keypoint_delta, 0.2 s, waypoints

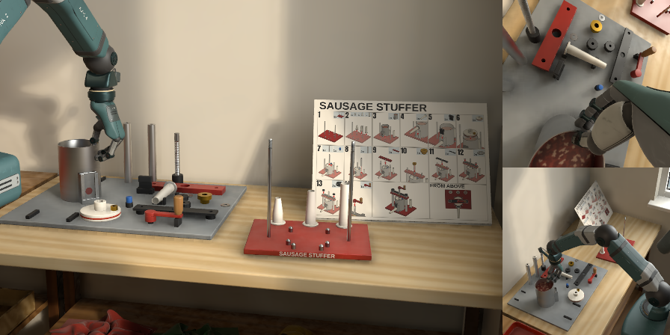R -376 406 1720, -51 80 32, 68 60 -43, 10, tips 14 30 124, 21 50 124, 5 59 127. Base. Camera 1391, 0 25 97, 100 -1 0

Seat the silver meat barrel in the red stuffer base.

R499502500478480513520518486t501491500i500527500m500515499 B500500500
